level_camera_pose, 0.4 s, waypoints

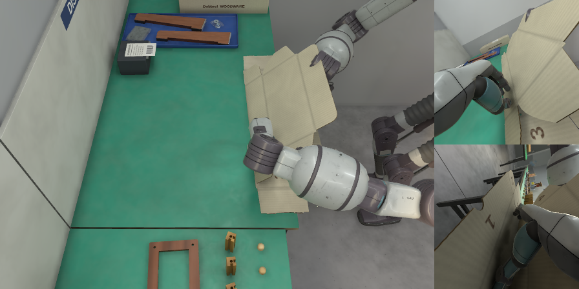R 206 988 807, -71 70 -1, -2 -2 -100, 119, tips 21 -45 130, 28 161 129, 6 160 132. L 145 929 682, 14 97 22, 14 20 -97, 19, tips 19 -43 151, 30 -84 156, 6 -81 155. Base. Camera 1790, 0 80 59, 100 0 0
R551747452429570499498498400119t500500500i500500500m500500500 L536732421514597522514520403019t500500500i500500500m500500500 B500500500

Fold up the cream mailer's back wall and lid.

R551747451429570499498497400119t509502501i513486509 L536733420514597522514520403035t504516503i500502500m500499500
